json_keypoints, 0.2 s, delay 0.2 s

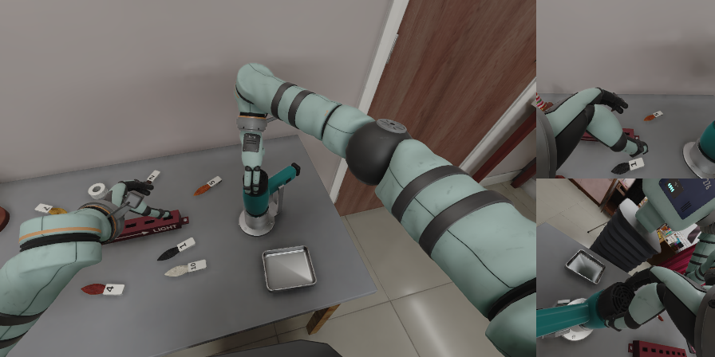R 503 -50 185, 0 0 -100, -96 27 0, 52, tips 14 6 105, 18 71 106, 3 70 105. L 442 153 226, 35 -54 -77, -84 -54 0, 64, tips 12 -1 104, 18 -78 105, 3 -78 105. Base. Camera 119 -12 644, 64 -11 -76, -16 -99 1
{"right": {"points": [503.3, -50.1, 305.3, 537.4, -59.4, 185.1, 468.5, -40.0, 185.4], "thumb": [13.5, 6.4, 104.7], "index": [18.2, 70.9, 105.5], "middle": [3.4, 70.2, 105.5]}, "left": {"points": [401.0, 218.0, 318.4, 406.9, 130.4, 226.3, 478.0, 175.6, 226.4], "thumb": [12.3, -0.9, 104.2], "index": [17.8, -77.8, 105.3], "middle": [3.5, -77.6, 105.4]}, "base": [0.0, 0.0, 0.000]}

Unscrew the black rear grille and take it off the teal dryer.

{"right": {"points": [503.4, -50.0, 312.9, 530.5, -57.6, 192.9, 476.0, -42.3, 193.0], "thumb": [13.9, 32.0, 100.6], "index": [17.4, 53.1, 103.3], "middle": [3.8, 60.6, 104.0]}, "left": {"points": [401.2, 217.9, 318.2, 407.0, 130.2, 226.2, 478.3, 175.6, 226.3], "thumb": [12.4, -0.3, 104.7], "index": [17.7, -77.5, 105.7], "middle": [3.5, -77.5, 105.3]}, "base": [0.0, 0.1, 0.000]}
